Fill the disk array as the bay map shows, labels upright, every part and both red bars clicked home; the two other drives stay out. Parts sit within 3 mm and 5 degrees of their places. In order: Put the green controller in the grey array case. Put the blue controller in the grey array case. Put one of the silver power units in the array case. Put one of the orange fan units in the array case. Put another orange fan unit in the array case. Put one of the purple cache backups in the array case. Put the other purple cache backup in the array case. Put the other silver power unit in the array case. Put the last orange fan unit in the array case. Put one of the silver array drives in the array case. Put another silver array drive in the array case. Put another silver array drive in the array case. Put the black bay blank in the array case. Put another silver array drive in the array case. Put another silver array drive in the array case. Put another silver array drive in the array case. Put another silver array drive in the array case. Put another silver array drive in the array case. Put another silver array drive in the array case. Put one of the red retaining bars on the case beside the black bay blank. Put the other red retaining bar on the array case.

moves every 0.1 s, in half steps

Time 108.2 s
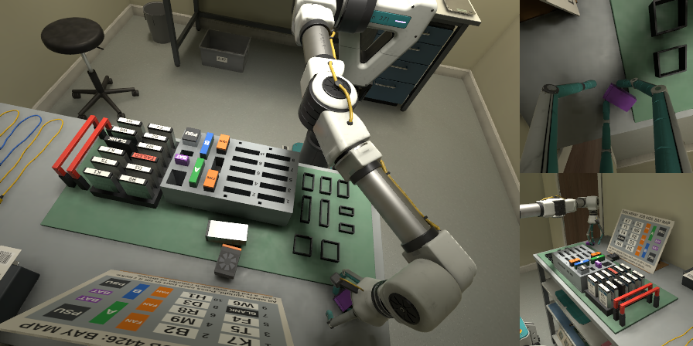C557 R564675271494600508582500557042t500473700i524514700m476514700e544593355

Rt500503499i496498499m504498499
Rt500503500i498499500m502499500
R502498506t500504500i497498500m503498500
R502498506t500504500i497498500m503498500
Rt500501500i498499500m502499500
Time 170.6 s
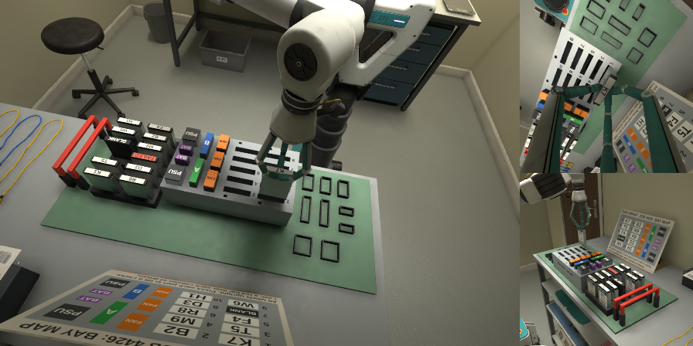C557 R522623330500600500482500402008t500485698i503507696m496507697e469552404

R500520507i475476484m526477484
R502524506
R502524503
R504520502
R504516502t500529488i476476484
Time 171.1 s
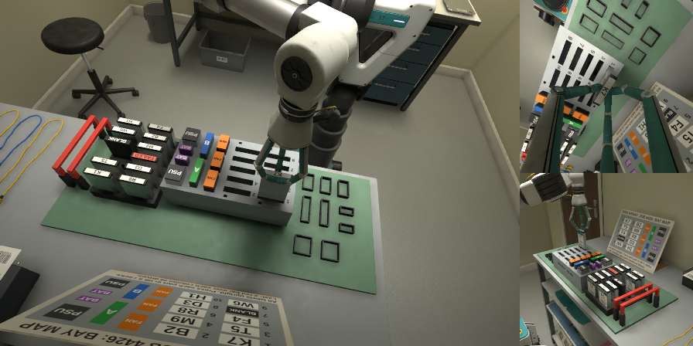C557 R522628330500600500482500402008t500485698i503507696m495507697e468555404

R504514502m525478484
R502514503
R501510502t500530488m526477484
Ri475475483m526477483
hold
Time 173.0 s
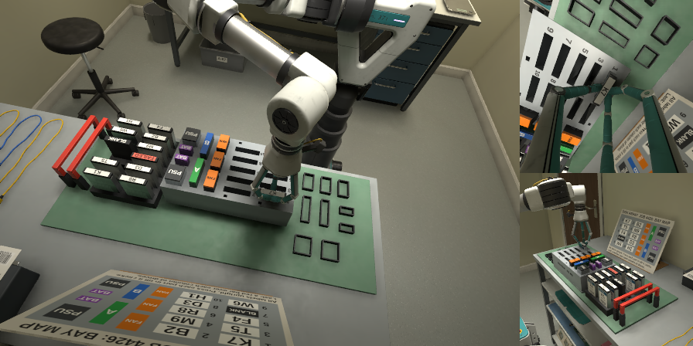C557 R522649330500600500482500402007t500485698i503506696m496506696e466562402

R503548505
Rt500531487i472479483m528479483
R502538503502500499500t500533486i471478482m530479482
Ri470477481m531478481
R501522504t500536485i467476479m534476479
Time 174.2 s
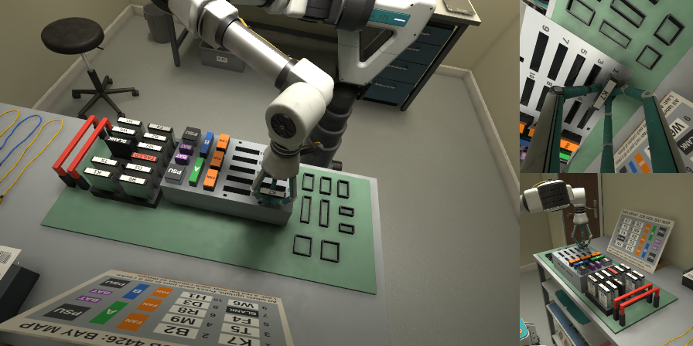C557 R522652330500600500483500402009t500484698i503508696m495508697e466564401

R504476502t500499500i501500500m499500500
R502460503t500499500i501501499m499501499
R496446505t500498499i502501499m498501499
R476442506t500497499m498501499
R450446511t500498500e480488542
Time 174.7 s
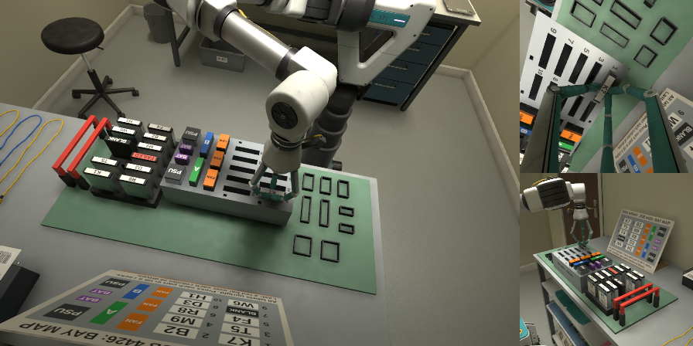C557 R521647330500600500483500402015t500481698i506509696m492509696e466562403

R414462518t500499501i508502502m494502502e469500558
R387478524t500500502i510502503m492501503e460512574
R367490527i510501503m492501503
R360494527t500499501
R358496528i503500501m497500500
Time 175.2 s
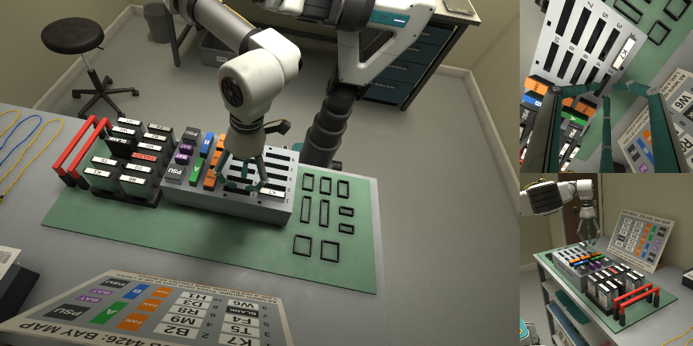C557 R500641334501600499483500402028t500479699i517511699m483511699e459564417

R357498529
R357498529m499500500e474528567
R355498527i501500500e479526559
R355496527501502502500e483524554
R357496529e486522545
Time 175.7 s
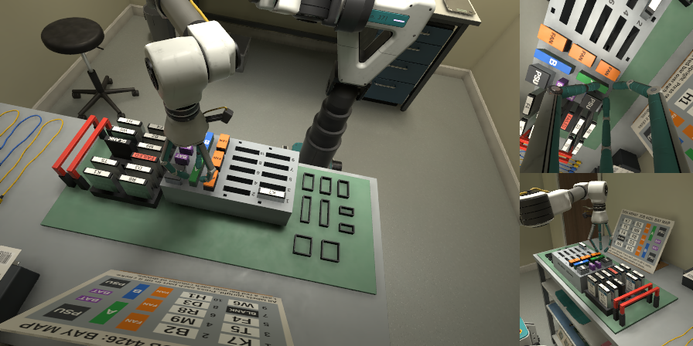C557 R472641339501600500482500402030t500479699i518511699m481511699e453570430

R355498530e488520541
R355498530e491518534
R355496527499500503500e494514528
R355496527e496508517
R355496527
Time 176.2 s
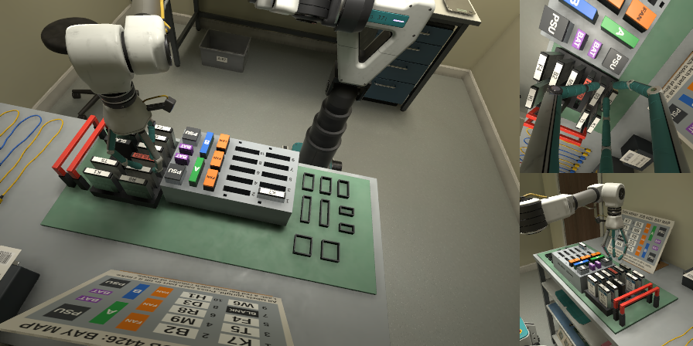C557 R443641344501600500482500402030t500479699i519511699m481511699e452573436

R357498529
R365506528
R380514525499502503500
R412522519
R447526513
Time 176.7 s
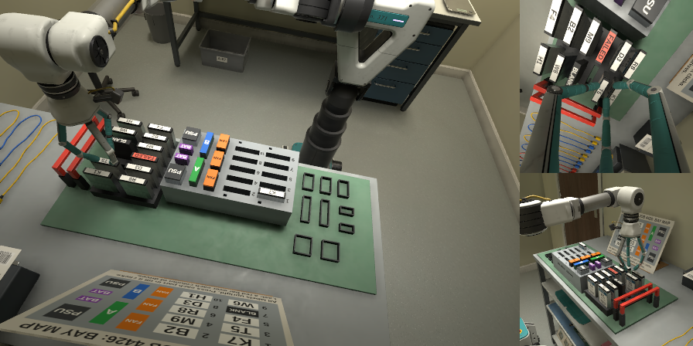C557 R418643349501600500481500402030t500479699i519511699m481511699e452574436

R476520506
hold
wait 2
R502498503
hold
hold
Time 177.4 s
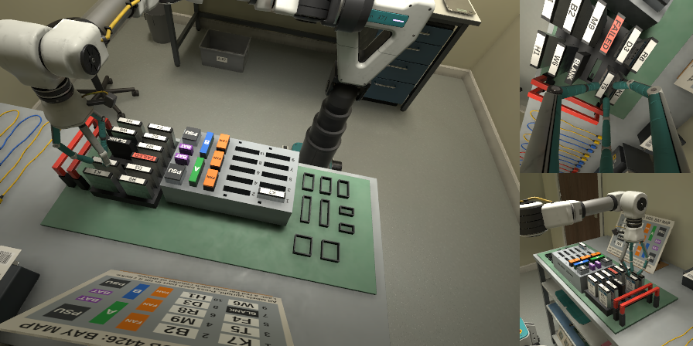C557 R414646350500600500481500402030t500479699i519511699m481511699e452575435

hold
R506508501
R507520503500498500500
R507528503
R504528502t500502500i498499500m502499500
R504520502t500505500i496498500m504498500
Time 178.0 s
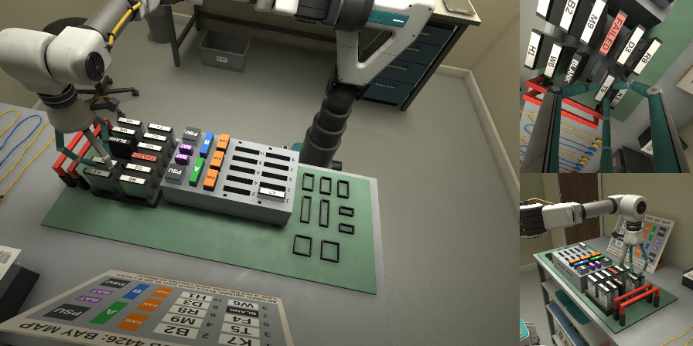C557 R414650350500600500482500402030t500479699i518511699m482510699e451576436

Rm504498500
R504504502t500505500i496498500m504498500
Rt500499500i496498500m504497500
Rt500499500i496497500m500499500
Rt500513495i486491494m514491494
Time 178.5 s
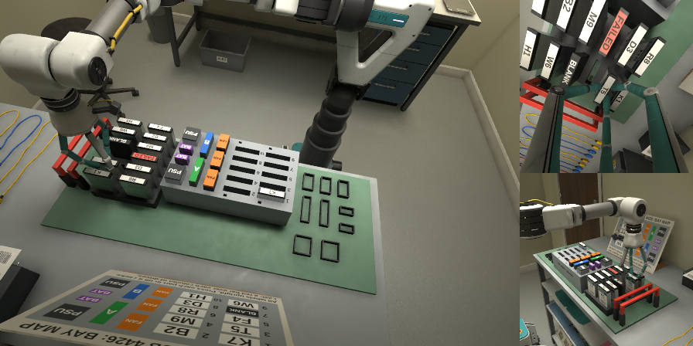C557 R414651350500600500482500402020t500481700i513508700m487508700e451576436

Rt500526490i472483486m529483486
R504494502t500535485i463477478m539477478
R504482502t500534485i471477482m529478482
R504466502t500535485i472477482m527477483
R504438502i472476482m527476483e505480492
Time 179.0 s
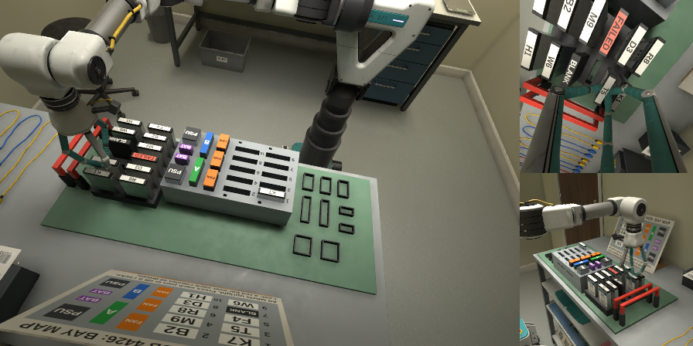C557 R414650350500600500482500402008t500485698i504507696m496507696e451576436

R504408502t500533486i473475482
R503380501m526475483
R504364502
R508362502i474474483m525474483
R520370501
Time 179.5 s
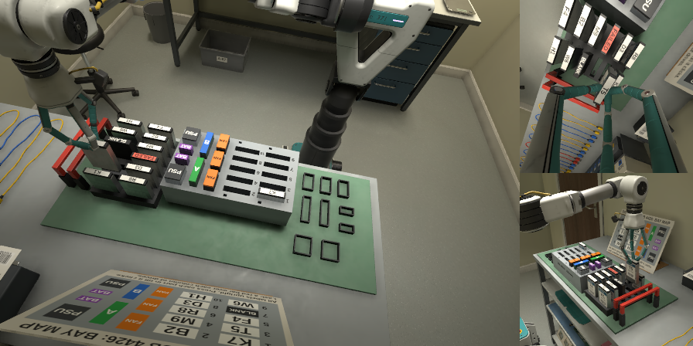C557 R414630350500600499482499402007t500485698i504506696m496506696e452570434

R542396499e510466489
R572426496e504476495
R603456493t500535485i476474483m524474483e501486509
R625478490
R638490489
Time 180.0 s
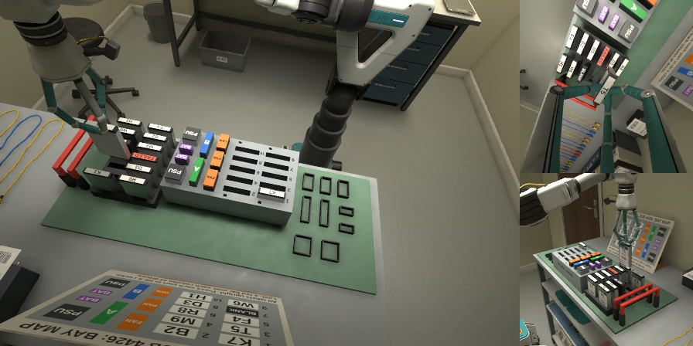C557 R428616348499600500482499402007t500484698i504506696m496506696e453566435

R644494487i477473483m523474484
R647496488
R647498488e503490491
R648498489i478473484m522473485e506484487
R647496488
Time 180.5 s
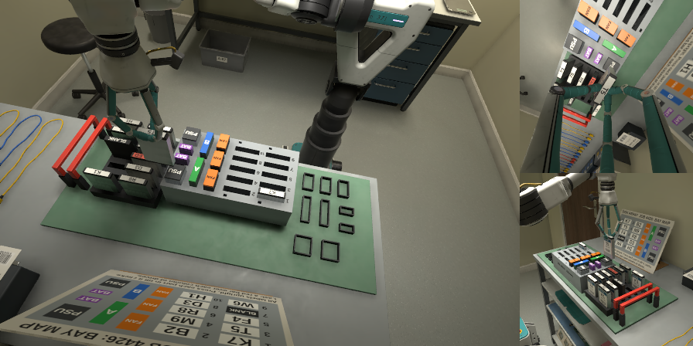C557 R455616345499600500482499402007t500484698i504506697m496506696e453565435

R648496489i479473484m521473485
R647496488
R647496488
R647496488t500536484i480472484m519473485e520470454
R647496488e523464451
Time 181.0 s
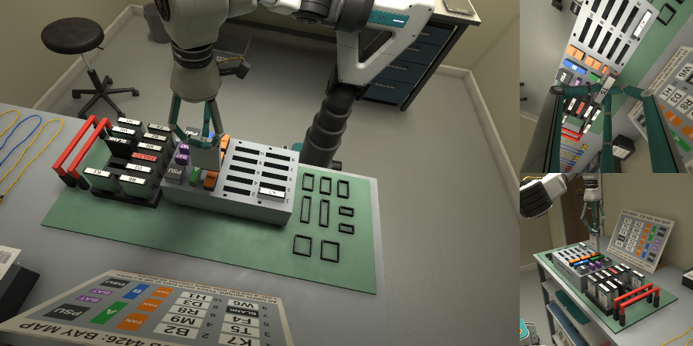C557 R483616342499600500482499402007t500484698i504506697m496506697e456561428

R647496488e527464446
R647496488i481472485m518472486e531464442
R645498489e536464438
R638504489e538468437
R625510490i482472485m517472486e537474440
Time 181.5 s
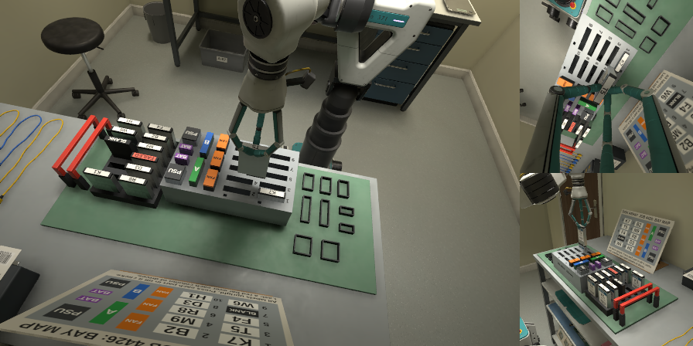C557 R511616339499600500482500402007t500484698i504505697m496505697e463552416

R594522494e527488454
R563530497i483471486m516472487
R533530500
R516524502
Ri484471486m515472487
